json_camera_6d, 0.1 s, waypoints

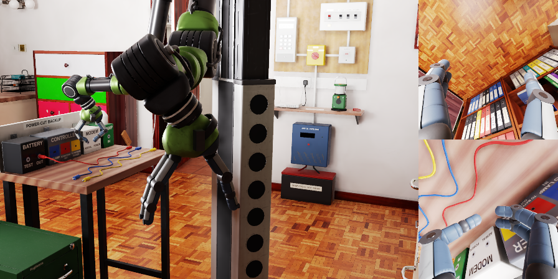R -490 10 1868, -9 98 19, -90 0 -43, 21, tips 0 -20 129, 12 19 131, -12 18 131. L -29 109 734, -1 98 20, 93 -7 37, 126, tips 0 75 145, 12 -74 147, -12 -74 147. Base. Camera 1261, 1 -98 -20
{"right": {"position": [-0.490, 0.010, 1.868], "rotation": [0.417, 0.209, -0.884, -0.904, -0.002, -0.427], "gripper": 0.021, "thumb": [0.000, -0.020, 0.129], "index": [0.012, 0.019, 0.131], "middle": [-0.012, 0.018, 0.131]}, "left": {"position": [-0.029, 0.109, 0.734], "rotation": [-0.372, -0.191, 0.908, 0.928, -0.069, 0.366], "gripper": 0.126, "thumb": [0.000, 0.075, 0.145], "index": [0.012, -0.074, 0.147], "middle": [-0.012, -0.074, 0.147]}, "base": [0.000, 0.000, 0.000]}

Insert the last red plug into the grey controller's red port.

{"right": {"position": [-0.432, -0.003, 1.952], "rotation": [-0.025, 0.215, -0.976, -0.988, -0.152, -0.008], "gripper": 0.021, "thumb": [0.000, -0.020, 0.130], "index": [0.012, 0.019, 0.131], "middle": [-0.012, 0.019, 0.131]}, "left": {"position": [-0.029, 0.109, 0.734], "rotation": [-0.372, -0.190, 0.909, 0.928, -0.068, 0.366], "gripper": 0.126, "thumb": [0.000, 0.075, 0.145], "index": [0.012, -0.074, 0.147], "middle": [-0.012, -0.074, 0.147]}, "base": [0.000, 0.000, 0.000]}
